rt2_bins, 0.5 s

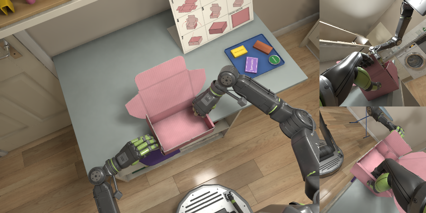R 491 -119 911, 1 1 -100, -23 97 0, 3, tips 17 32 124, 21 51 126, 3 48 123, -12 45 120, -27 49 109. L 440 145 951, 11 -83 -54, -5 54 -84, 65, tips 15 -7 124, 21 -86 125, 4 -86 125, -13 -87 122, -27 -89 109. Base. Camera 215 115 1867, 38 -8 -92, -40 -91 -9

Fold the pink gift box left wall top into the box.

0 128 128 128 128 128 128 255 128 128 128 128 128 128 128 128 128 128 128 128 128 128 128 143 111 124 132 131 117 81 128 128 128 128 127 128 128 128 128 128 128 128 128 128 128 128 128 128
